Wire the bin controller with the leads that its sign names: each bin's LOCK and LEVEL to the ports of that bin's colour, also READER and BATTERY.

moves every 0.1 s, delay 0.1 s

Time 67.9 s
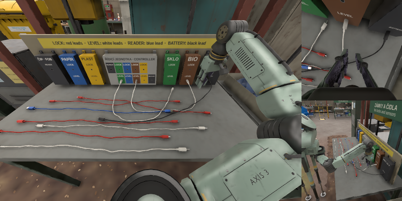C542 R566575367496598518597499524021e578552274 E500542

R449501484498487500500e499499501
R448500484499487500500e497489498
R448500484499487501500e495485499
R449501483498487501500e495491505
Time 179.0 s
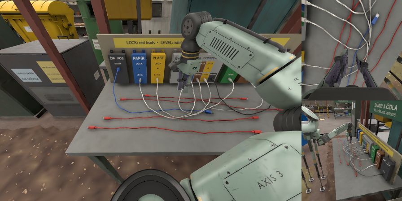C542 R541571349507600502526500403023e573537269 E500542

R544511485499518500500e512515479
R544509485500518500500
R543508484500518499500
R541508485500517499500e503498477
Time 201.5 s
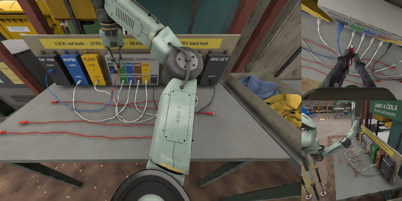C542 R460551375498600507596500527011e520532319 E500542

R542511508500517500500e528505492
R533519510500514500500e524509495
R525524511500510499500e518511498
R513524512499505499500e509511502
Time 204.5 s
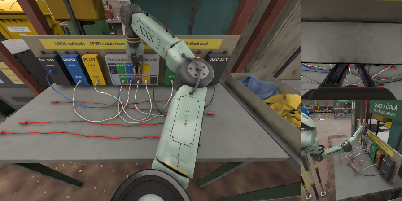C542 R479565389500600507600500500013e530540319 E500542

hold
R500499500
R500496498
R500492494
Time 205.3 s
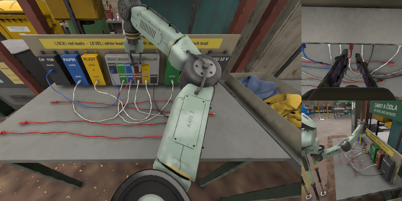C542 R479559382500600508600500499021e533536316 E500542

R531495477499514501500e529496479
R538499481499517500500e530498478
R541501483499518500500e530499476
R541502484499518500500e528500476
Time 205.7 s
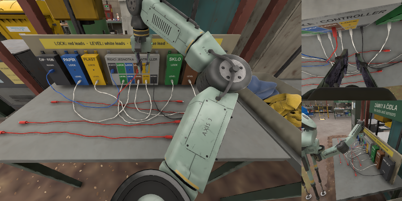C542 R492556372501600508598500480021e545534306 E500542

R542501484499518500500e526500474
R541500484499518500500e523500474
R541500484499518500500e521500474
R540500484499517500500e520500474
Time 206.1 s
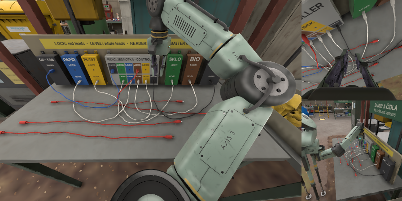C542 R510556364503600507589501454021e557534295 E500542

R540501484500517499500e519500474
R541503484500518499500e518501473
R542506484499519500500e517503472
R542508484499518500500e516504472
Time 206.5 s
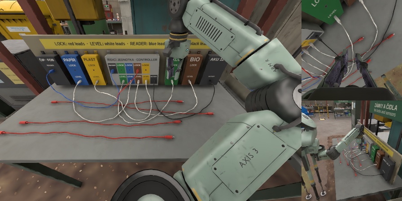C542 R528557357505600506573500432021e566534282 E500542

R541509484500517500500e515505473
R540511484500518500500e514506473
R541513483499518500500e514512477
R540515484499517500500e514515479
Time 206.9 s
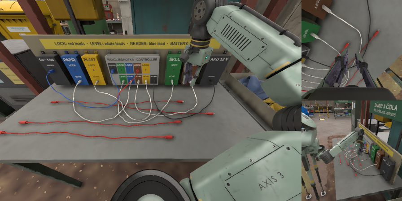C542 R546561349505600504551501414021e573537270 E500542

R541520484500518499500e513514476
R541523484500518499500e511511475
R541525484500518500500
R540525485500518500500
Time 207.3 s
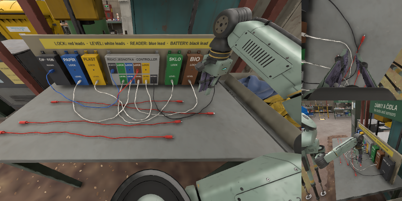C542 R564569342507600502527500404021e578543259 E500542

R532523487500514500500
R522519491500509500500
R512513495499505499500
R504508498499502499500
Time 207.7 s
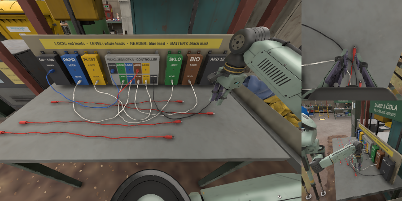C542 R578580336506600501506500400021e581549251 E500542

R500503500500501500500
hold
hold
hold
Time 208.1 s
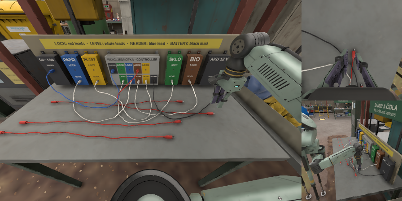C542 R579582335506600500503500400021e582550250 E500542

R495506498500501500500e500499496
R490513496501502500500
R486520494500504499500
R484524494500505499500
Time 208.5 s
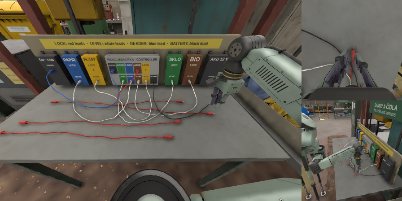C542 R577585335507600500502500400021e582551249 E500542

R489525496
R496522498
R499515500e501504499
R499508500
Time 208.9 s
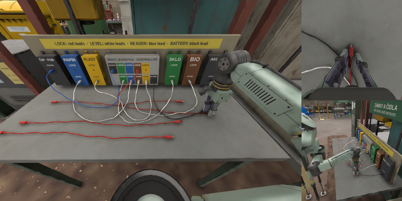C542 R572595333508600500497500400021e584555247 E500542

hold
R500501500
hold
R500501500500501500479
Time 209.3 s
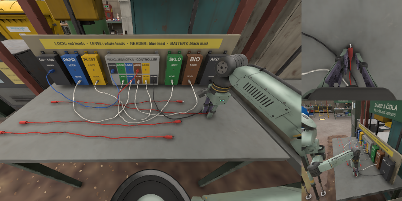C542 R572597333508600500497500400021e584555246 E500542

hold
hold
hold
hold
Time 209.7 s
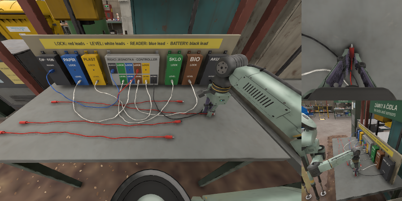C542 R572597333507600500496501400012e584555246 E500542

hold
hold
hold
R499496500
R498489500500499500500
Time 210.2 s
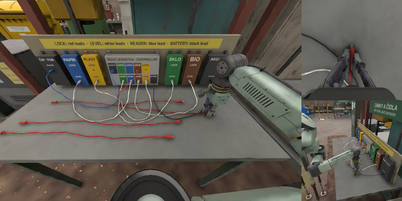C542 R572597333507600500496501400012e584555246 E500542

R496478501500496500500
R493471502500492500500
R493469505499488500500
R494471508499484500500e495487512
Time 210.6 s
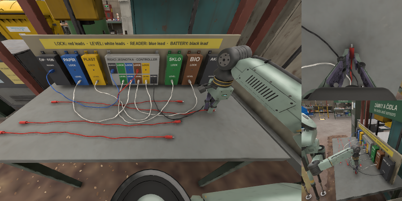C542 R570589333508600501503501400012e583552248 E500542

R496477511500483500500
R497481513500482500500
R498482514500482500500e494488512
R498483514500483500500e491481508
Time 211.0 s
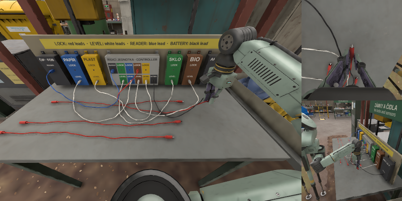C542 R568577338507600502528500404012e581548254 E500542

R498482513500483499500e492486510
R497482515500482500500e494493514
R497484516501482500500e495496517
R498484517501482500500e495497518
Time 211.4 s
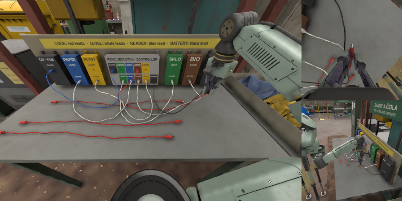C542 R567569344506600503553500415012e578542259 E500542

R498485516500483499500e494497518
R497486517500483499500e493496519
R497486518500482500500e492496519
R497486517500482500500
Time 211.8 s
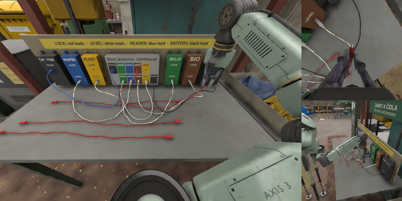C542 R566563352505600505574500432012e575541268 E500542

R497488518500482499500
R497489519500482499500
R497493520500483500500
R496496522501482500500
